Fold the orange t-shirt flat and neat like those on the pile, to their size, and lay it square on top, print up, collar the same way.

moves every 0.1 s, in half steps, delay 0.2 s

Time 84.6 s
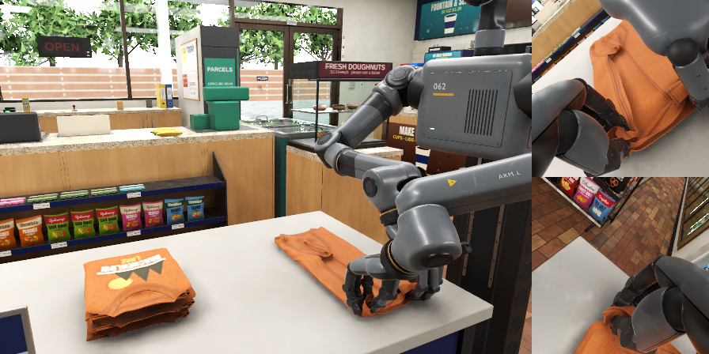C514 R575599417498600505546505411000t518546619i525559624m506559624r487555621e550547523 L549598400497600506545507411000t518454620i525440624m506440624r487445621e638515375

R497472506498500498500 L497470508498502498500
R497466508496500497500 L497464508
R497462508 L495462507498500500500
R497466508496500499500 L497464508t503479489
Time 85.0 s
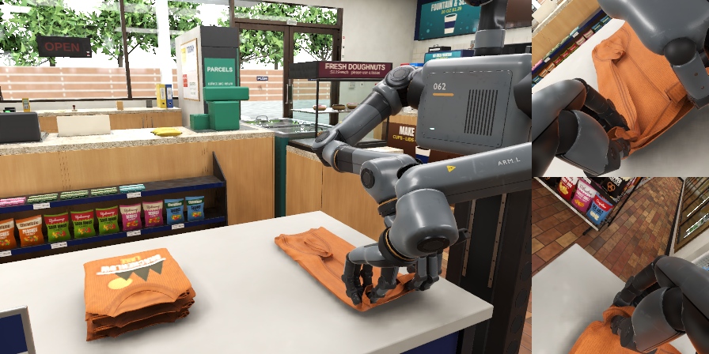C514 R575593418499600502546502411000t518546619i525559624m506559624r487555621e548545526 L548591402498600504545505411000t518454620i525440624m506440624r487445621e638512374

R497476504 L497476504498500500500
R500492502
Lm500509496
L500502500
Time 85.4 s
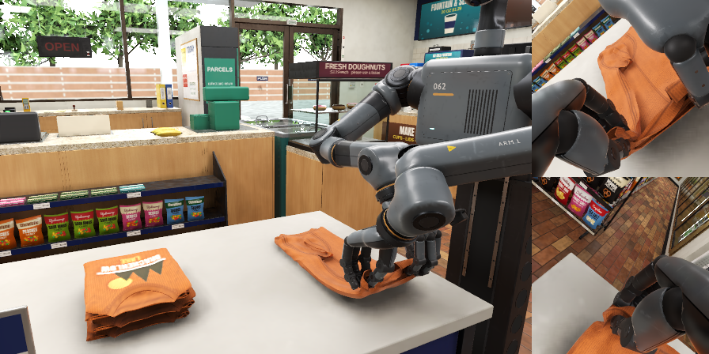C514 R574588419499600500546500411000t518546619i525559624m506559624r487555621e547544527 L547586402498600503545503411000t518454620i525440624m506440624r487445621e639509373

hold
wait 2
R502500500
hold
hold
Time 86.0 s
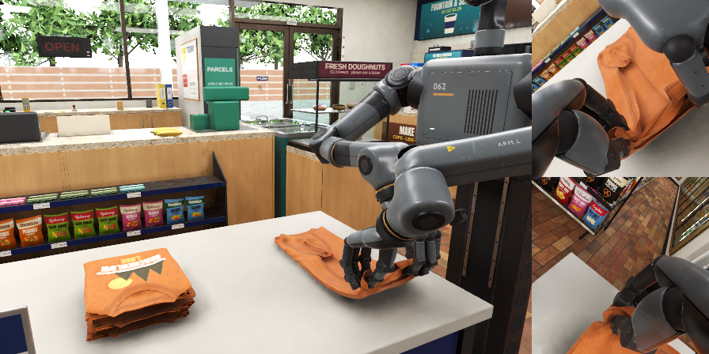C514 R574588419499600500546500411000t518546619i525559624m506559624r487555621e547544527 L547586402498600503545503411000t518454620i525440624m506440624r487445621e639509373

hold
R497478510498504498500 L494480513500502500500
R491456521 L486458526500504500500e484478502
R486448526496504499500 L484448532
R486448528496502499500 L486448532
R486452530498500498500 L486450530
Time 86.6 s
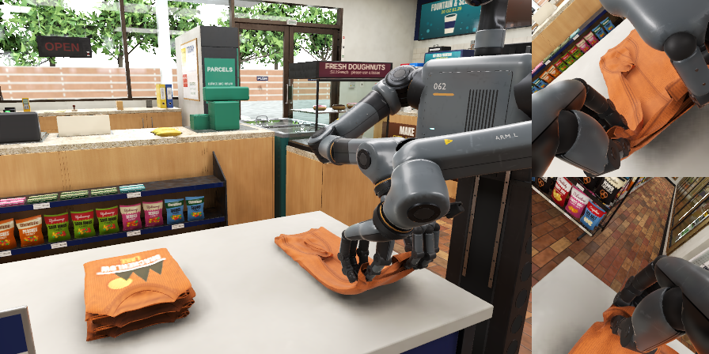C514 R574583421501600500544499410000t518546619i525559624m506559624r487555621e546543530 L546582405498600503544503410000t518454620i525440624m506441624r487445621e638507373

R486454532498500498500 L484452530500502500500
R483456536498500498500 L483456536
R481458540498500498500 L481458540
R478462544498500500500 L480462544e475478509
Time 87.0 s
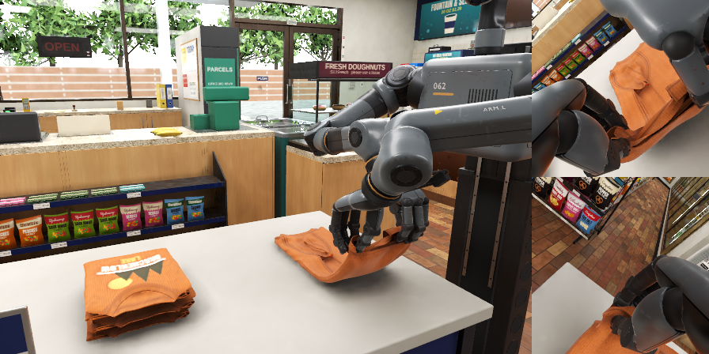C514 R571573427501600497543496410000t518546619i525559624m506559624r487555621e543540537 L543572412498600503543503410000t518454620i525440624m506441624r487445621e635503374

R478466545498500500500e491478549 L478464545e472478510
R478468547498498498500 L478468547498500500500e472486512
R478472547496498497500 L477470549
R475478551 L477476551
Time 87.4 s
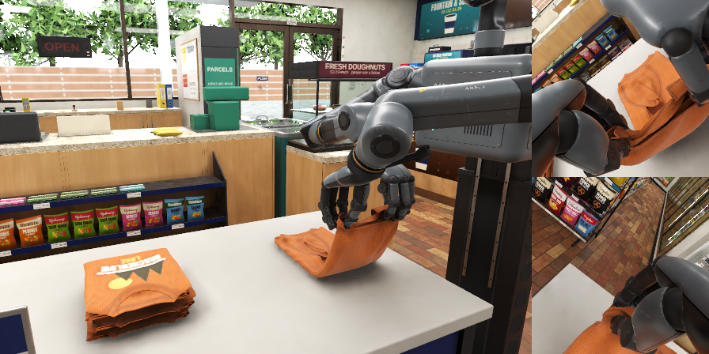C514 R566563438502600494543494410000t518546619i525559624m506559624r487555621e541534550 L538562422499600503543503410000t518454620i525440624m506441624r487445621e629498376

R475480553498500498500 L475480553
R475484555498500498500 L475484555
R473488555498500498500 L473488555e461490523
R473492555498500498500 L473492555
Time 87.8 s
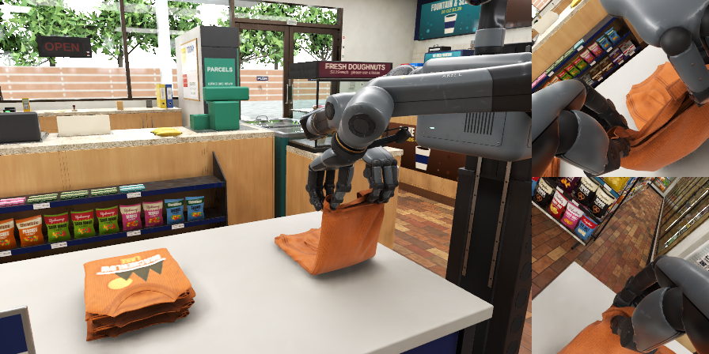C514 R561559447504600492543491410000t518546619i525559624m506559624r487555621e542531559 L533558432499600502542502409000t518454620i525440624m506441624r487445621e624497379

R473496555498500500500 L475496555
R473500555498500500500 L474500557500500500500
R475504555496500497500 L475502555
R473510555 L475508555
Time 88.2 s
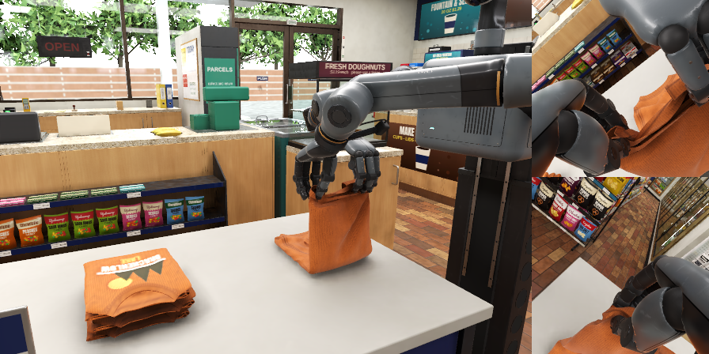C514 R555557459505599490543489410000t518546619i525559624m506559624r487555621e546526572 L528556444499600502542502409000t518454620i525440624m506441624r487445621e616496384

R473514555498500498500 L475512555e463502533
R473516553498500498500 L475516555498500500500
R475520553498500498500 L475520551
R475526551498500500500 L477526549
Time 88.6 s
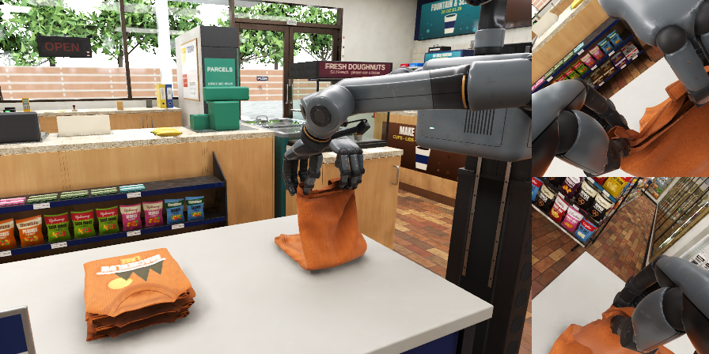C514 R549558471506599487543486411000t518546619i525559624m506559624r487555621e553522584 L522558456499600502542502409000t518454620i525440624m506441624r487445621e607497391

R475528549498500500500 L477528549
R478532545498500498500 L478532545
R480536544498500498500 L480536544
R480538542496500497500 L480538542e477514539
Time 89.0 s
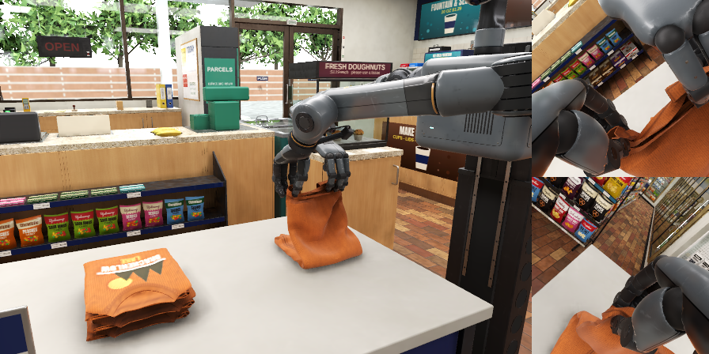C514 R544564483507599485543484411000t518546619i525559624m506559624r487555621e560518592 L517563467500600501542501409000t518454620i525440624m506441624r487445621e600500400

R481540540e520504515 L483540540
R481544536498500500500e517504510 L483542536
R484546532498500500500e515506508 L486546532
R486550528498500498500 L488550529
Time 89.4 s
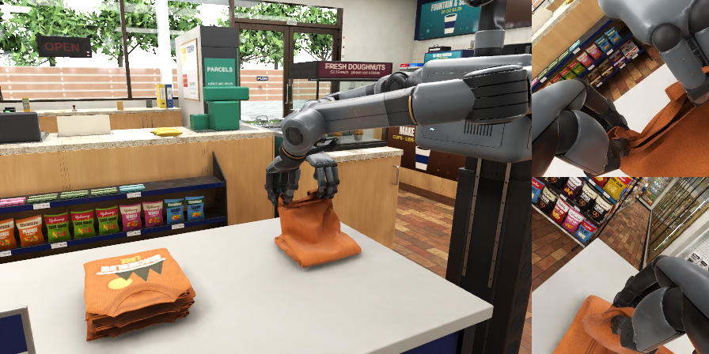C514 R540572492508598483542481412000t518546619i525559624m506559624r487555621e565519597 L512571476500600501543501409000t518454620i525440624m506441624r487445621e595504409

R489550525498500498500 L489550525
R491546519498500500500 L491546519498500500500
R492540515498500500500 L494540515
R494536511496500499500 L494536511
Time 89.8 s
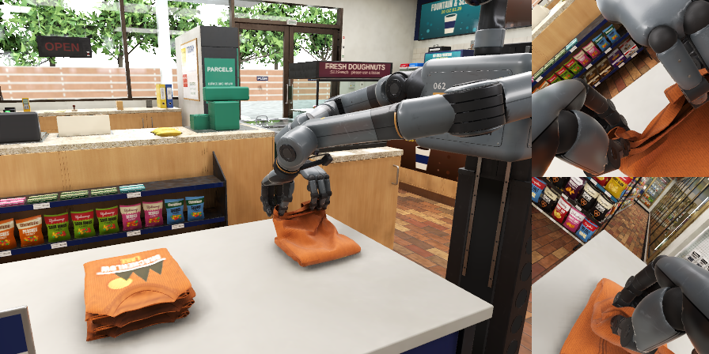C514 R537583498510598481542479412000t518546619i525559624m506559624r487555621e568522598 L509582483500600501543501409000t518454620i525440624m506441624r487445621e592510417

R497532508 L497532508
R497518504 L497518504
R500504502500500500500
R500500500
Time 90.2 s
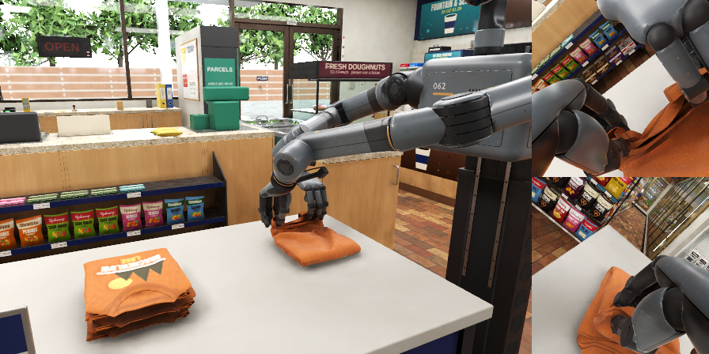C514 R535591501510597479542476413000t518546619i525559624m506559624r487555621e570526597 L508590486500600500542500409000t518454620i525440624m506441624r487445621e591516423

hold
R500496498 L500496498
R505480493 L503480492
R510462485502500500500 L508462485
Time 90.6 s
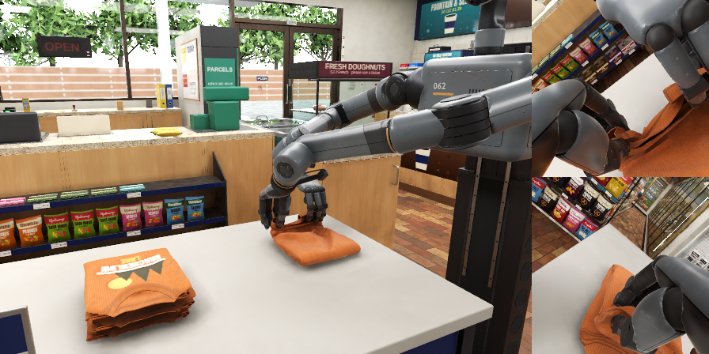C514 R535592501510597479542476413000t518546619i525559624m506559624r487555621e570527597 L508591486500600500542500409000t518454620i525440624m506441624r487445621e591516424

R513454481 L511454481
R513452481504500503500 L511452479e504464466
R511454481 L509454481e506466471
R511456481502500500500 L509456481
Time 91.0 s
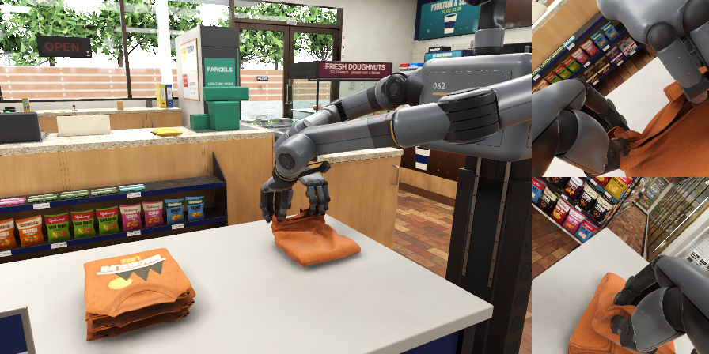C514 R537585499510597480542477412000t518546619i525559624m506559624r487555621e569524598 L509584483500600500543500410000t518454620i525440624m506441624r487445621e592512418

R516464472502500500500 L514464472
R521472462 L517472460
R524476457504500501500 L520476456
R522476456e474496482 L522478456
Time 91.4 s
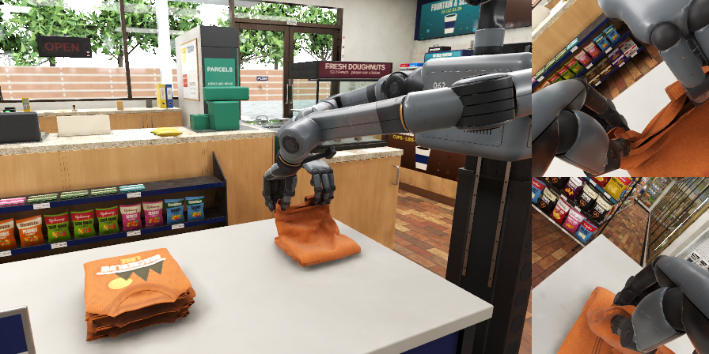C514 R539576494509598482542480412000t518546619i525559624m506559624r487555621e567520597 L512575478500600500542500409000t518454620i525440624m506441624r487445621e594506411

R522476458502500502500e476500481 L522478456
R519480462502500502500e480508481 L519480460
R513500478500500500500e490512487 L511498479
R504520497 L501520496
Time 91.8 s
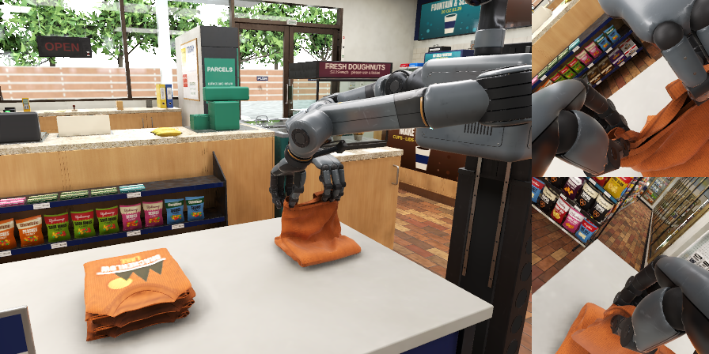C514 R544571484508598484543482411000t518546619i525559624m506559624r487555621e562520594 L516570469500600500543500410000t518454620i525440624m506441624r487445621e599503402

R497530506496500497500 L495532505
R495532509 L497532508e492510511
R497532508496500499500 L497530506
R499530508496500499500 L497528508
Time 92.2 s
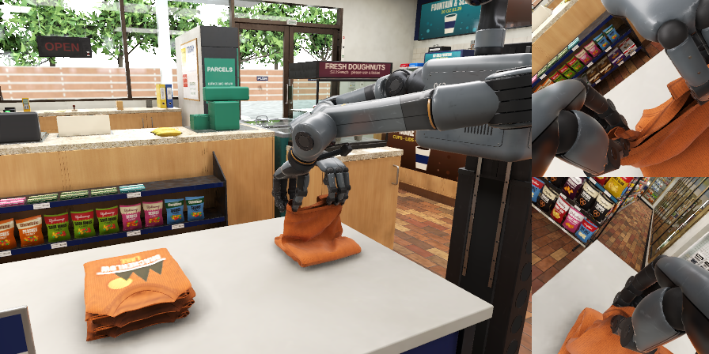C514 R545574482509598483543481412000t518546619i525559624m506559624r487555621e562523592 L517573467500600500542500409000t518454620i525440624m506441624r487445621e600505401

R494530517494500497500 L494532517
R486532528492500497500 L488534527
R483536536492502497500 L485536534
R485534534492500497500 L483534534
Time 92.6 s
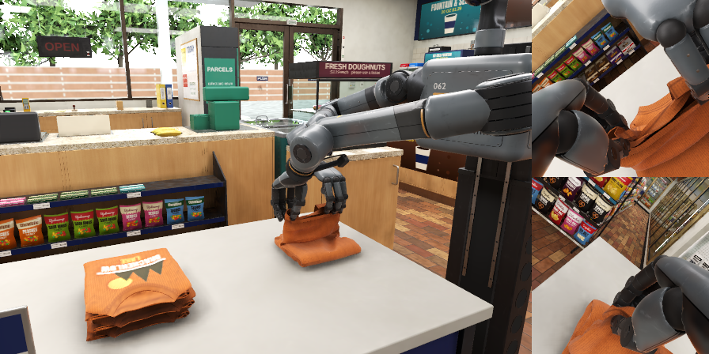C514 R544580484510598480543478412000t518546619i525559624m506559624r487555621e564525593 L516579469500600500542500409000t518454620i525440624m506441624r487445621e598508403

R489528525492500497500 L489526525
R492522517494500497500 L494520517
R492518515496500497500 L494518513
R494518513494500497500 L494520513
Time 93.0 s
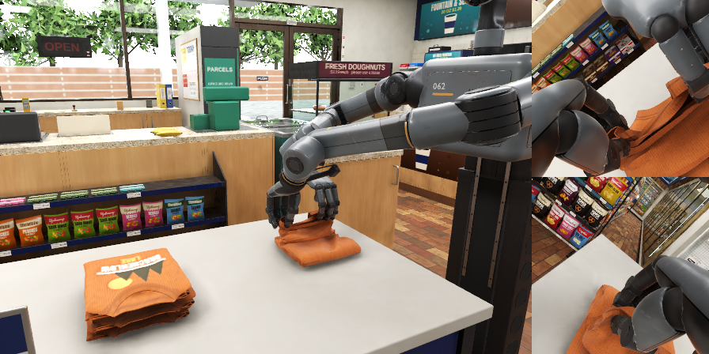C514 R541588492512596474541471414000t518546619i525559624m506559624r487555621e569528596 L513587476500600500542500409000t518454620i525440624m506441624r487445621e595513412

R494520513494500497500 L492520513
R494518513496500497500 L494516513
R495510509498500498500 L497510508
L500504502
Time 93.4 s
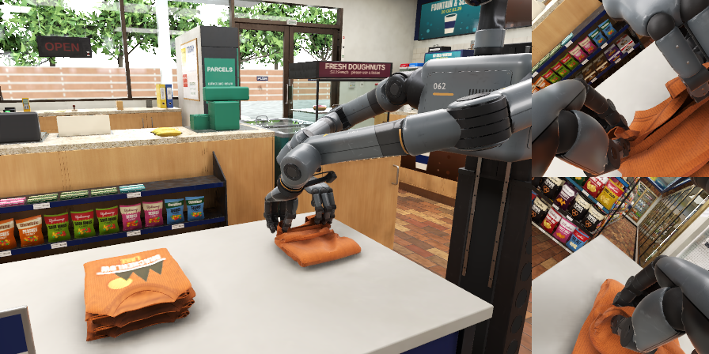C514 R540591494514595470541467415000t518546619i525559624m506559624r487555621e571530596 L512591478500600500542500409000t518454620i525440624m506441624r487445621e594516415

hold
hold
hold
hold
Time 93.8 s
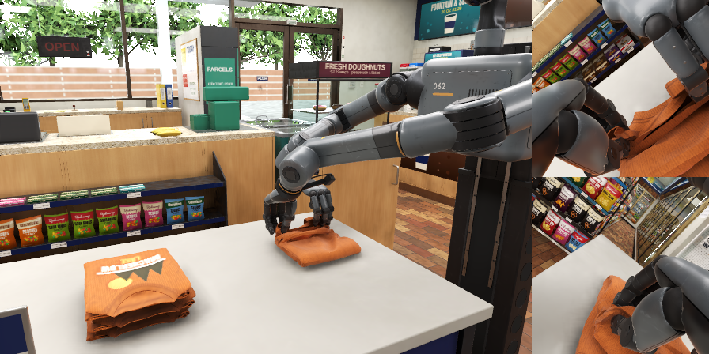C514 R539593495515594470541466415000t518546619i525559624m506559624r487555621e571531596 L511592479500600500542500409000t518454620i525440624m506441624r487445621e593516417

hold
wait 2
R500470500504500503500e491474507 L500470500e497476494
R500442500509500505500e484450512 L498442502
R500430500513500508500 L500428502
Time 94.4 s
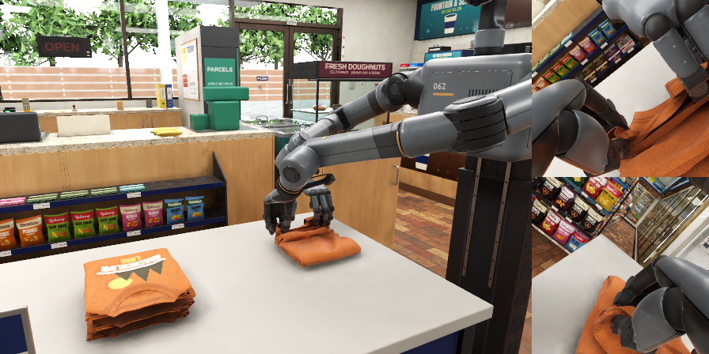C514 R539592495515594470541467415000t518546619i525559624m506559624r487555621e571531596 L511591479500600500543500409000t518454620i525440624m506441624r487445621e593516416

R503430496513500506500 L502430500
R508428487512500504500 L506428489
R513428476508500503500 L511426475
R516426468508498503500 L514426468e517454460
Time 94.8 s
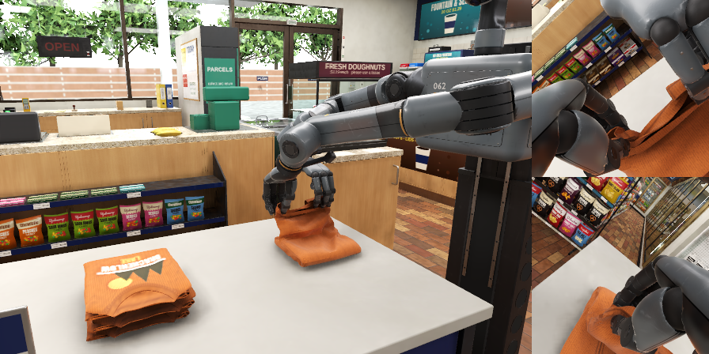C514 R539577495510597479542477412000t518546619i525559624m506559624r487555621e568520598 L511576479500600500542500409000t518454620i525440624m506441624r487445621e593508413

R519428464508498503500 L515428464
R524440453507500505500 L520440454
R530454441507500505500 L528452443
R533458436508500503500 L531460435
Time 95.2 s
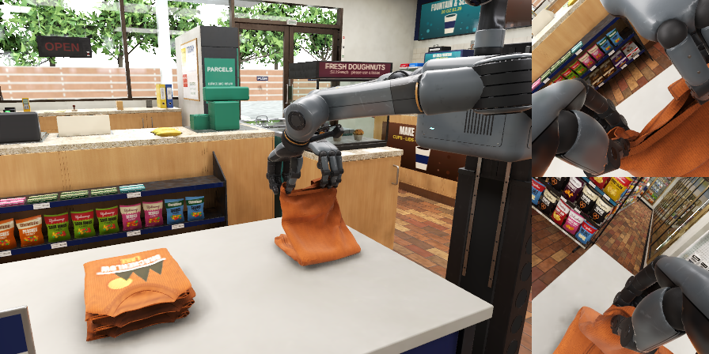C514 R543561488507599485543483411000t518546619i525559624m506559624r487555621e563513596 L514561472499600500543500410000t518454620i525440624m506441624r487445621e597499405

R533462434508500503500 L531464433e543478451
R533474434508500503500 L531476432e542484455
R533486432507500505500 L531488432e542488459
R533494432507500505500 L533494434e543494461
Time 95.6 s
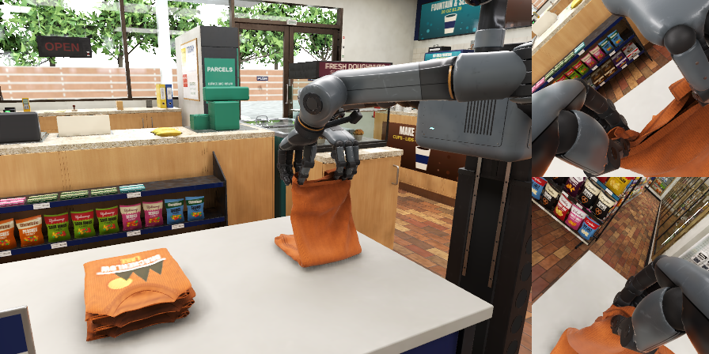C514 R549553474505600491543490410000t518546619i525559624m506559624r487555621e553515587 L521552458499600500543500410000t518454620i525440624m506441624r487445621e605495394

R533496432507500505500 L531496432
R533506432506500503500 L531508432
R533516432504500503500 L531518432
R533522434 L533524432
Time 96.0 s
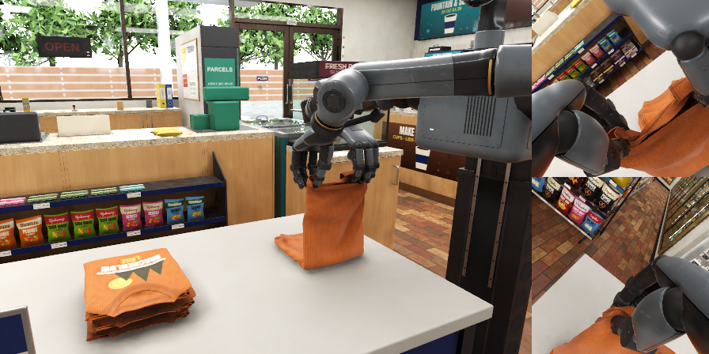C514 R556552459501600498544497410000t518546619i525559624m506559624r487555621e543521571 L528551444499600500543500410000t518454620i525440624m506441624r487445621e615493385

R533524436502500502500 L533524434e540506475
R530532441504500503500 L528532441
R525542449 L525542451
R522546455502500502500 L522548455
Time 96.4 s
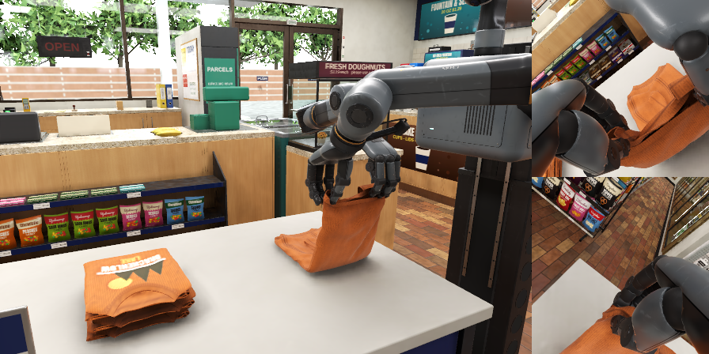C514 R563557445500600501544501410000t518546619i525559624m506559624r487555621e539526554 L535556429500600500542500409000t518454620i525440624m506441624r487445621e624495378

R519544460502500502500 L519542460
R506524489500502500500 L506522489
R489504521496502497500 L491502519
R483492540494500497500 L483490538
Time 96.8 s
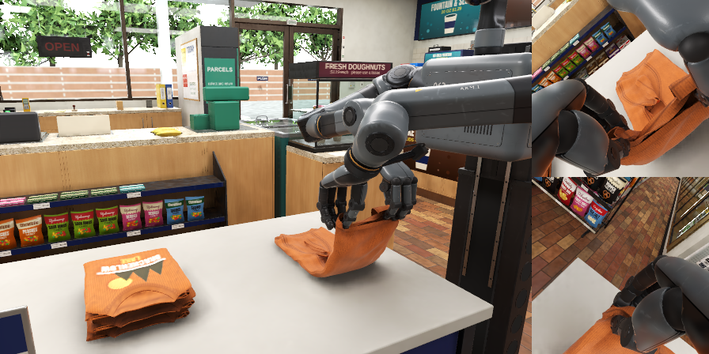C514 R568566436498600504544504410000t518546619i525559624m506559624r487555621e539531542 L539565420500600500543500410000t518454620i525440624m506441624r487445621e630499375

R480492546494500497500 L480490544e474490511
R475492553494500497500 L475490551
R470494561492500497500 L470492561
R467494566492500497500 L469492567
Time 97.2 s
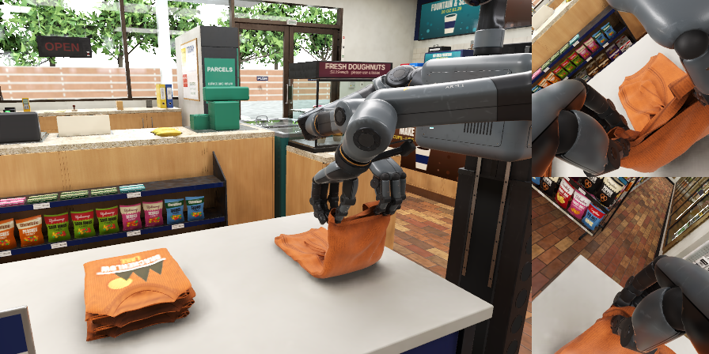C514 R564565444500600500543499410000t518546619i525559624m506559624r487555621e540530551 L535564428500600500542500409000t518454620i525440624m506441624r487445621e626499377

R466496570493500495500 L468496570
R466506570493500495500 L468506570e456500530
R467520568493500495500 L467520566e455506536
R467526566493500495500 L467526566e457510539
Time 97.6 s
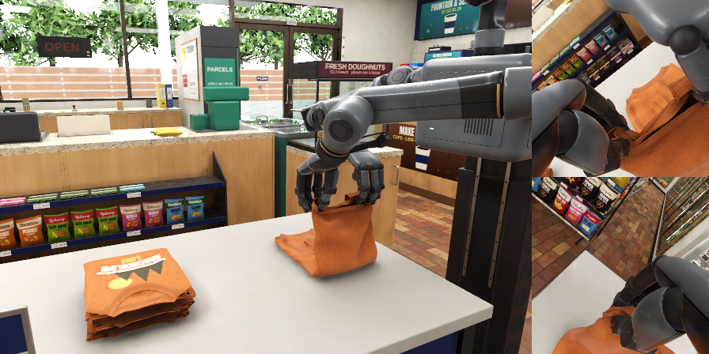C514 R557564458503600493543492410000t518546619i525559624m506559624r487555621e544526569 L529563443500600500542500409000t518454620i525440624m506441624r487445621e617499383

R467530566492500497500 L469528567
R469538565491500495500 L471536565
R470542563489500494500 L472540563
R470548563489500494500 L472548561
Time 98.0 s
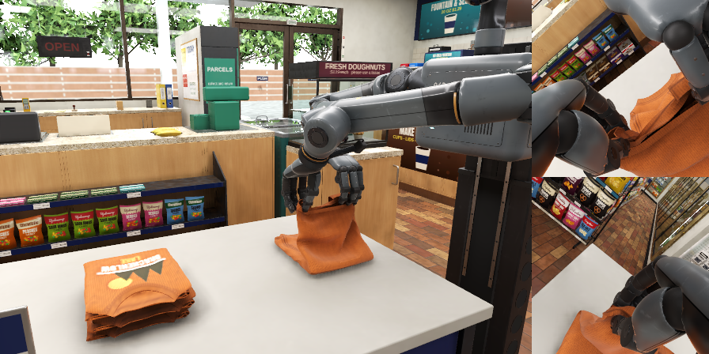C514 R550569473506599487543485411000t518546619i525559624m506559624r487555621e552520585 L522569457501600500542500409000t518454620i525440624m506441624r487445621e607502392

R470548559489500494500 L472548557
R473546551491500495500 L477546549e471522549
R478542542493498495500e517506512 L480542542
R483540538493498495500 L483538536
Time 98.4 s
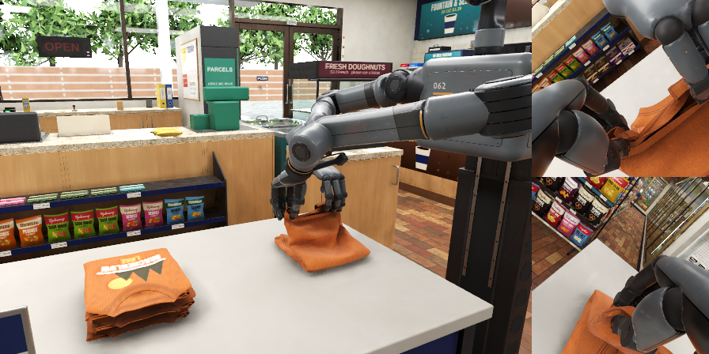C514 R544580486510597478542475412000t518546619i525559624m506559624r487555621e561517594 L515579470501600500542500409000t518454620i525440624m506441624r487445621e599508403

R483538536492500497500 L485538534
R488532527494500497500 L489530525
R492522515496500497500 L494522515
R495518509496500497500 L495518509
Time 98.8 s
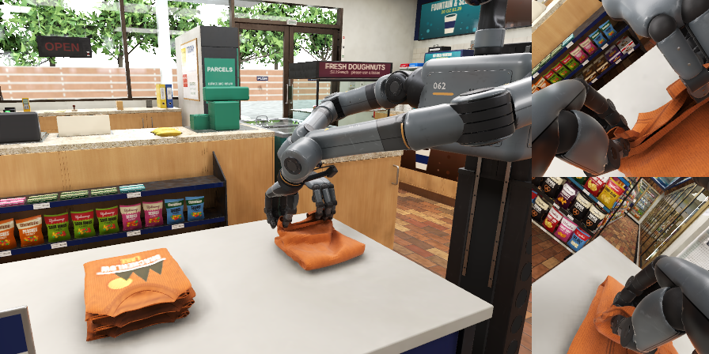C514 R540588494513595472541469414000t518546619i525559624m506559624r487555621e565519596 L512587478501600500542500409000t518454620i525440624m506441624r487445621e594513413

R497516508 L497516508
R497512506
R500504502500500500500 L500504502
hold
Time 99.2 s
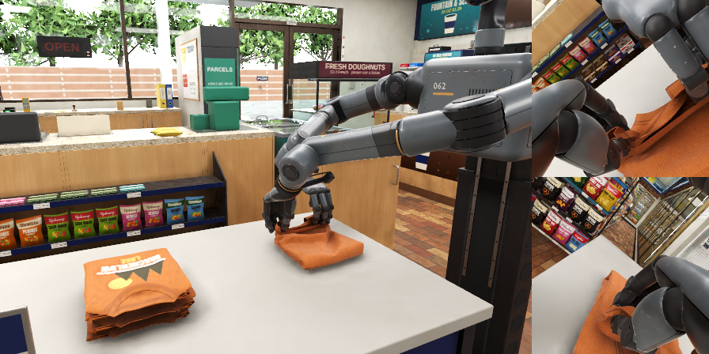C514 R539592496515594470541466415000t518546619i525559624m506559624r487555621e567523596 L511591480500600500542500409000t518454620i525440624m506441624r487445621e593516417

hold
L500498498
hold
R497502504 L497502504498498500500
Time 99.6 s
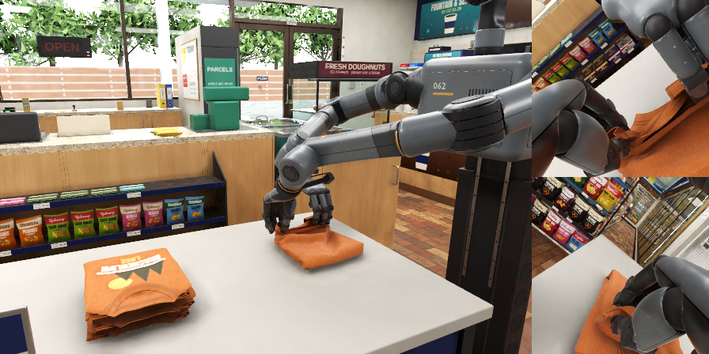C514 R539592496515594470541466415000t518546619i525559624m506559624r487555621e567523596 L511591480500600500542500409000t518454620i525440624m506441624r487445621e593516417

R497504508 L497504508496500497500
R497506510 L496504512496500497500
R495506509 L494504511496500499500
R495504507 L495506509494500499500
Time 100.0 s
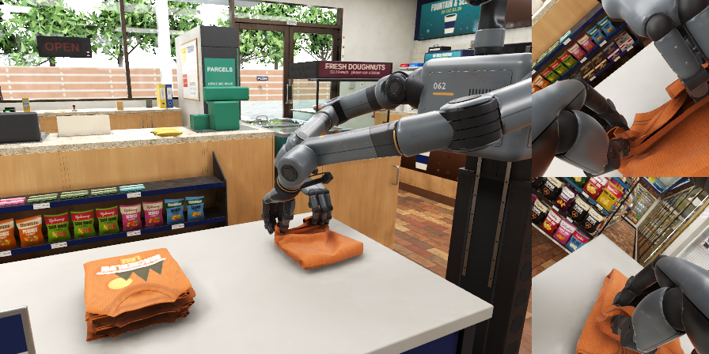C514 R538593497515594470541466415000t518546619i525559624m506559624r487555621e567523596 L510592481501600499543498410000t518454620i525440624m506441624r487445621e593516419

R497504508t503518491i499483493m500491496 L497506510t503481491i499517493m500509497
R497502506504500503500t502514494i499486495m500493497 L497502506498500498500t502486494i499514495m500507498
R500498502508500503500t502511496i499487496 L499500504t502488495i499513496m500506498
R500498500509500505500t501506498i499490497m500495498r500501500 L500498502t501494497i499510496m500505498r500499500
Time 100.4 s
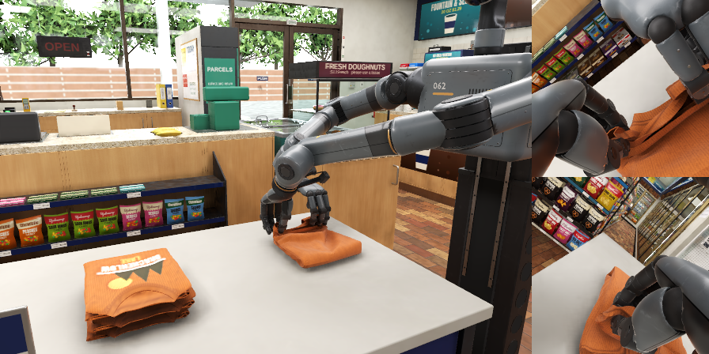C514 R537594499515594470541467415000t518546619i525559624m506559624r487555621e567523597 L509593483502600496543495410000t518454620i525440624m506441624r487445621e591516423

R500498500509500505500t500495502i500497499m500499500r500505500 L500498502t500505501i500503498m500501499r500496500
R500498502509500505500t499487503i500502500m500503500r499508500 L498498502t499513503i500498500m500497500r499493500
R500498502509500505500t499487503m500502500r499506500 L497498504t499513503
R500498500509500505500t499485502i501507500m500506500r499506500 Lt499514503i501493502m500494501r499493500
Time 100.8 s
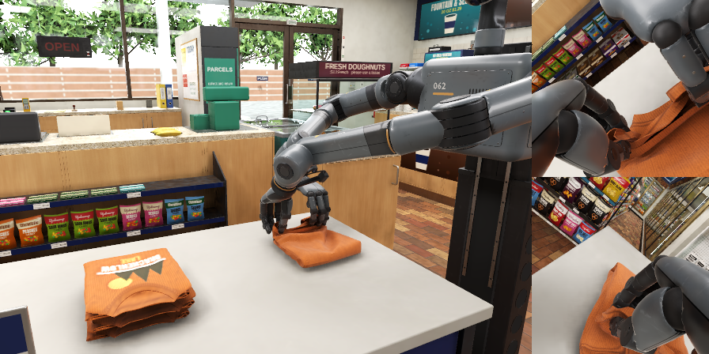C514 R537594499511597477542474413000t517543621i525559624m506559625r487557621e566521597 L509593483503600496543495410000t517458621i525441624m506441624r487443621e591516424

R500498500511500506500t500494501i500503500m500502500r500502500 L500500502t500506501i500497500m500497500r500497500
R502498500511500506500t500495500i501506500m500505500r500505500 L500500502t500505500i500495500m500495500r500495500
R500498502510500503500 L499498504m500497500
R497500508508500503500i500503500 L497498508
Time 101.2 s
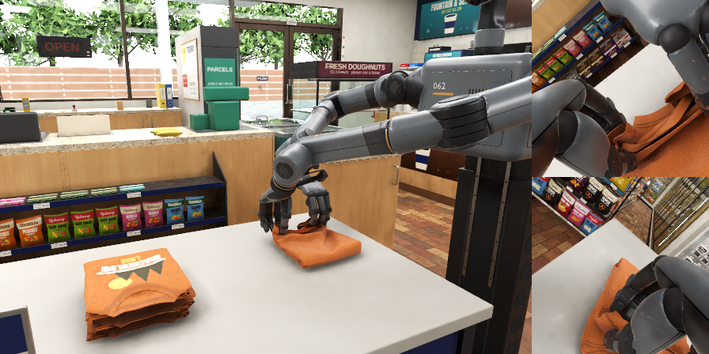C514 R537593500507599484543483411019t517528624i525564624m506564624r486564621e565518596 L509593484503600495543495410018t517471624i525436625m506436624r486436621e591516425

R494500511508500503500 L494500511502500502500
R494500513508500503500 L494500515504500503500
R494500513506500503500 L494500513504500503500
R494500513505500505500 L494500513504500503500
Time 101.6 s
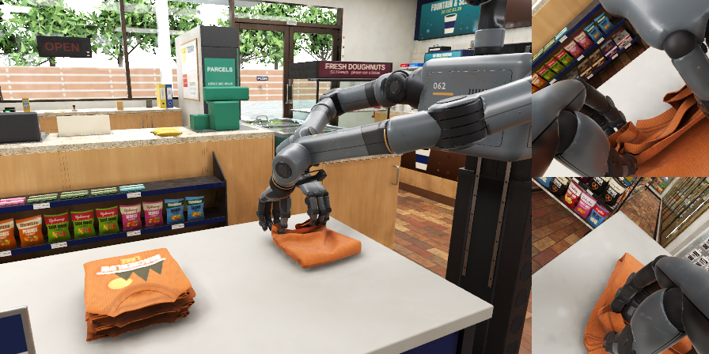C514 R536593502505599491543490410024t517527623i525567624m506567624r486567621e564515596 L508593486502600497543496410023t516473623i525433625m506433624r486433621e591517427

R494500513507500505500 L494500515
R494500513508500503500 L492500515504500501500
R494498513506500503500 L492500515504500503500
R492500515506500503500 L494500513504500503500
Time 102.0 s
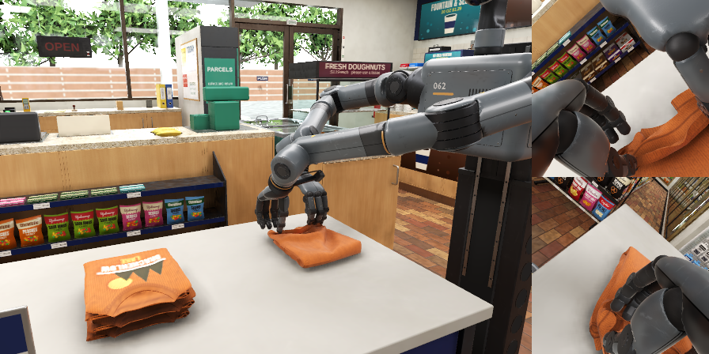C514 R535593505502600495543495410024t517527623i525567624m506567624r486567621e564513597 L506593489501600499543498410024t516473623i525433625m506433624r486433621e590518429

R494498513508500503500t500497500i500502500m500503500r500503500 L494496513t500503500i500498500m500497500r500497500
R497484508 L495484509504500503500i500497500
R499470504i500503500e498468502 L497470504i500498500e496482485
R499464504t500496500i500504500m500503500r500503500 L500462500t500504500i500496500m500497500r500497500e497476479
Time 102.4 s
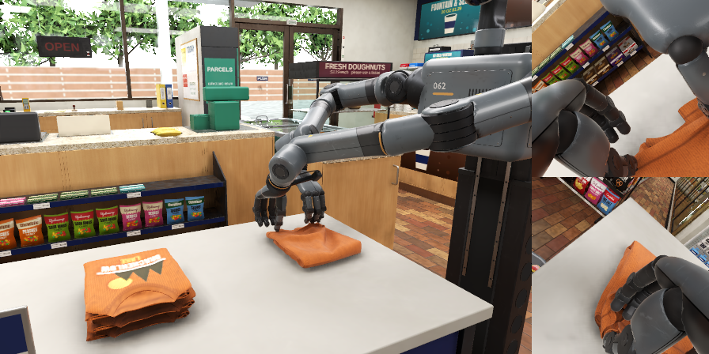C514 R533593508500600500543500410026t516526623i525568624m506568624r485569621e563511597 L505592492500600501543501410026t516474623i525432625m506432625r485431621e590519433

R500462502t500497500i500503500 L500462502504500501500t500503500i500498500m500498500e498480484
R500464502t500495500i500505500m500505500r500505500 L500464502t500505500i500495500m500495500r500495500
R498466502 L500466502502500500500
R500478502i500502500 L500478502502500500500
